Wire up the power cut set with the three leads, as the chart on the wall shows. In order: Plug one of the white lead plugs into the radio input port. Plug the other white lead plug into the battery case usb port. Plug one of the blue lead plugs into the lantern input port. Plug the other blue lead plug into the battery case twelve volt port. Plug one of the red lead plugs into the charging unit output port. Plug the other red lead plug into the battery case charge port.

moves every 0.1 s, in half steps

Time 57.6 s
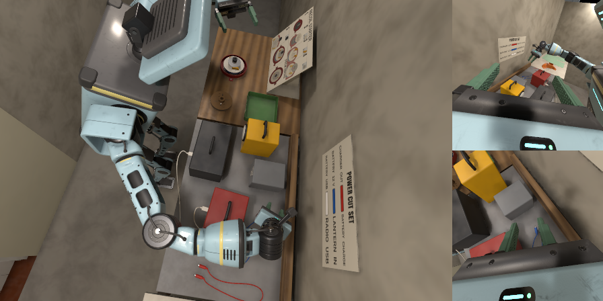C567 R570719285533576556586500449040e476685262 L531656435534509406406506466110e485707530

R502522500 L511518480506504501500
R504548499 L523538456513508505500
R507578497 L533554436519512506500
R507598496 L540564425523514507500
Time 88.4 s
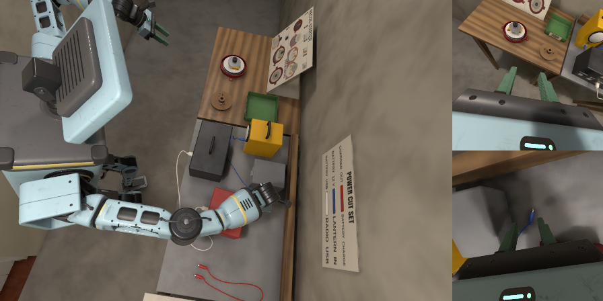C567 R572761300521597509491511401040e491692265 L457708466570571505507500400045e343673477

hold
hold
hold
R500506500500500500491
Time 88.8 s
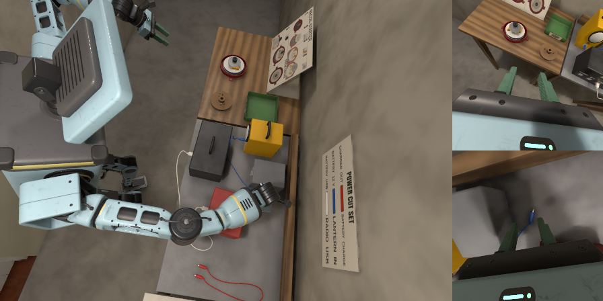C567 R572761300521597509491511401040e491692265 L457708466570571505507500400045e343673477

R500514500
R500526500
R500534500
R500542500
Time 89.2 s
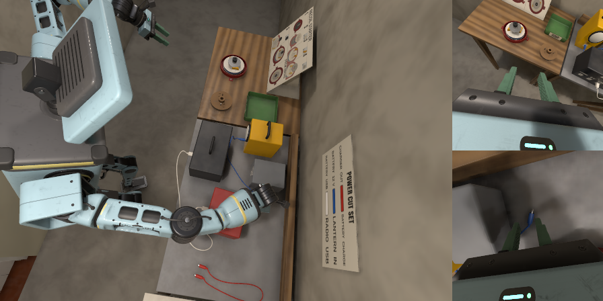C567 R572766300521597509491511401031e491695267 L457708466570571505507500400045e343673477

R500542500
R500540500
R500532500
R500526500
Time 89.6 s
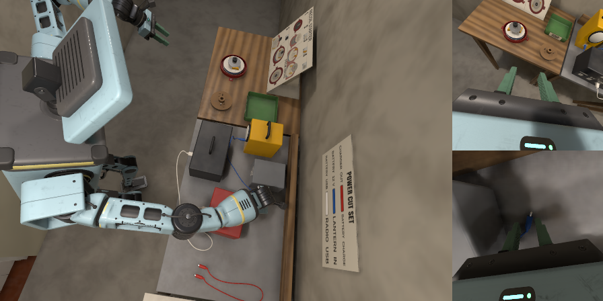C567 R572774300521597509491511401031e491700270 L457708466570571505507500400045e343673477

R500522500
R500516500
R500510500
R502504500
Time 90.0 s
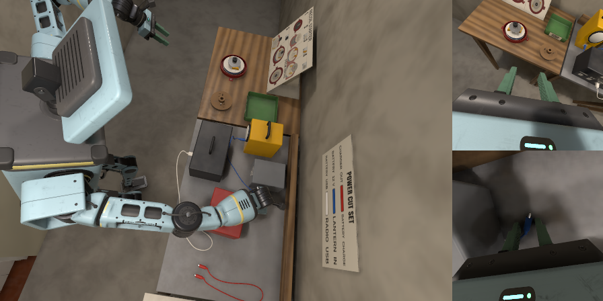C567 R572777300521597509491511401031e490702271 L457708466571571505507500400045e343673477

hold
hold
R500504500500500500469
hold
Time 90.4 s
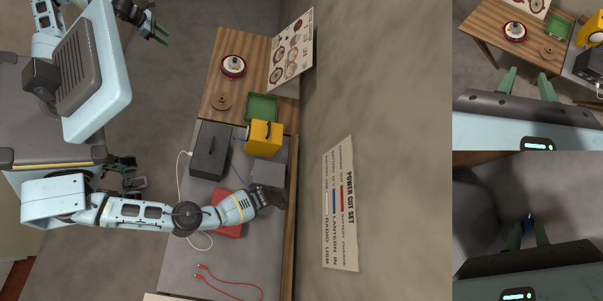C567 R572777299521597508491510401019e490702272 L457708466570571505507500400045e343673477

hold
R501502502
hold
hold
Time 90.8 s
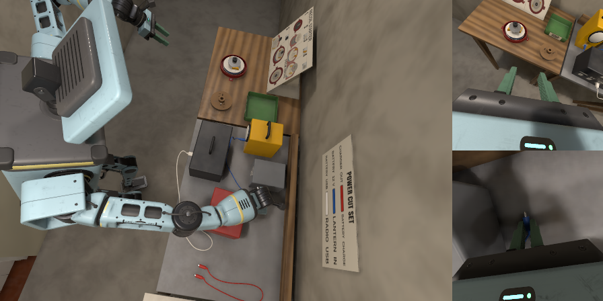C567 R572777299521597508491510401011e490702272 L457708466570571505507500400045e343673477

hold
R501486502
R501466502
R500432498
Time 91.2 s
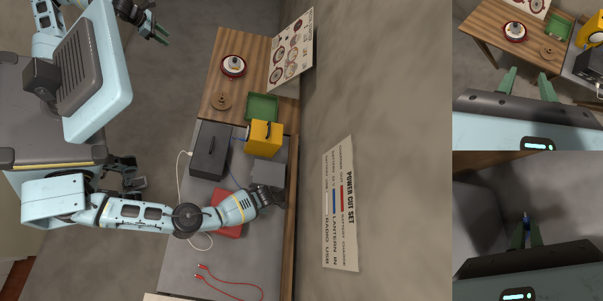C567 R572772300521597509491511401011e491700270 L457708466570571505507500400045e343673477

R496410499
R495394503
R491396510500500502500
R484402523
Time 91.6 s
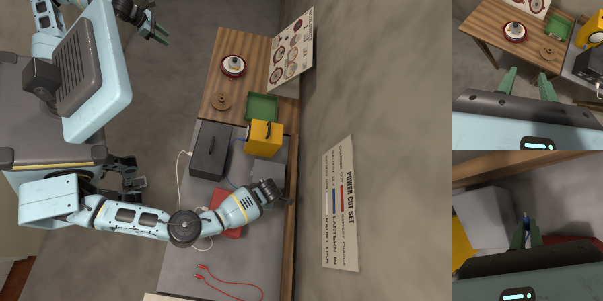C567 R571750301521597508491510401011e491688264 L457708466571571505507500400045e343673477

R475410535e500444492
R463420551498502501500
R453426561
R447434570498502501500
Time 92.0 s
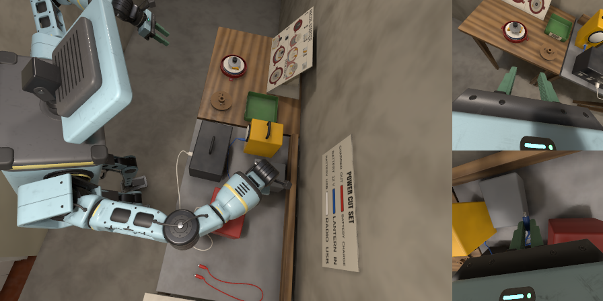C567 R563734313521598507490509401011e490677262 L457708466570571505507500400045e343673477

R446438572498502501500
R443438575498502501500
R442440575498502501500
R437448569498502501500
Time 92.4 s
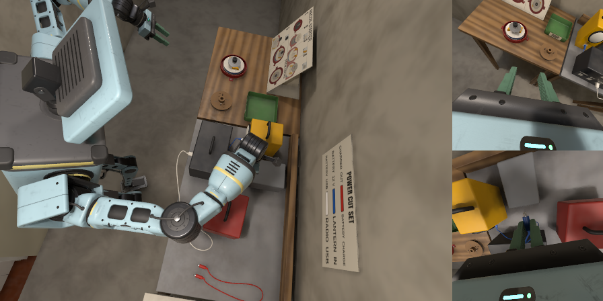C567 R551720329521598505488507401011e490669266 L457708466570571505507500400045e343673477

R429458566498502501500
R418470559498504501500
R411480555498504501500
R404488551498502501500e496474516
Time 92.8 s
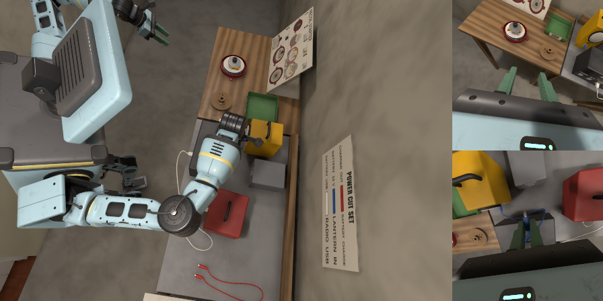C567 R536715340521598503485506401011e489664270 L457708466570571505507500400045e343673477

R400496549498502501500e494472519
R398502542498502501500e496480518
R398512532498502501500e498490516
R400518522498502501500e499494512
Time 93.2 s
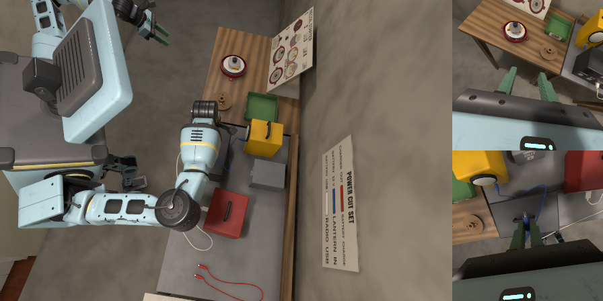C567 R512716350521598500484504401011e488659273 L457708466570571505507500400045e343673477

R401530510498504501500e500498508
R402544498498504501500e500498502
R404556488497502503500e502506500
R408556483497502503500
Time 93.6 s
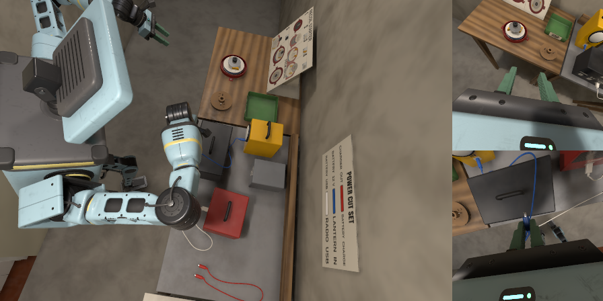C567 R491725349520598498481502402011e488659274 L457708466570571505507500400045e343673477

R410556481498504501500
R420560483
R431562486498502501500
R449562488
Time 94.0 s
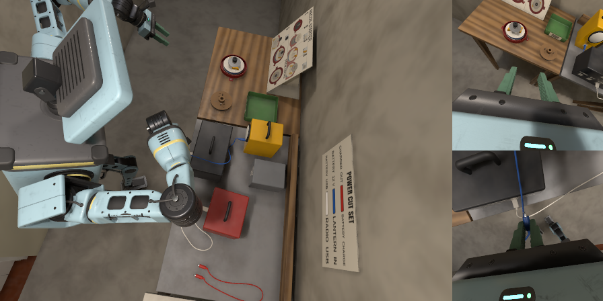C567 R475738345520598496479500402011e489663277 L457708466570571505507500400045e343673477

R463564489
R476566490
R481566492e507534514
R485564492e505534515
